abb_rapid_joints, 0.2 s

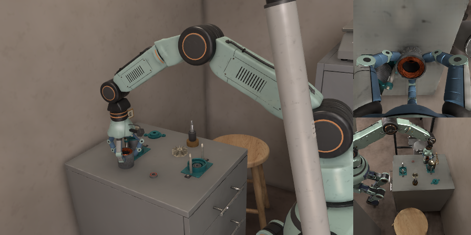R joints -17 41 68 -5 57 -51, 595 183 38, -1 0 -100, 34 94 0, 50, tips 0 -35 140, 28 15 134, -29 17 135. Torso joints 21. Base. Camera -290 747 624, 67 -63 -40, -70 -71 -6
MoveAbsJ [-17.3,41.3,68.4,-4.8,57.3,-50.6], vmax, fine, tool0;
g_MoveTo 50.3;
Set_thumb [0.0,-34.8,139.8];
Set_index [27.7,14.7,133.7];
Set_middle [-28.9,16.5,135.3];
Set_torso [20.9];
Set_base [0.0,0.0,0.0];

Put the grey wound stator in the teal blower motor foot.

MoveAbsJ [-17.3,41.3,68.3,-4.8,57.4,-50.7], vmax, fine, tool0;
g_MoveTo 35.3;
Set_thumb [0.0,-4.2,124.3];
Set_index [-3.8,-1.8,111.6];
Set_middle [4.3,-2.9,110.1];
Set_base [0.1,0.0,0.0];
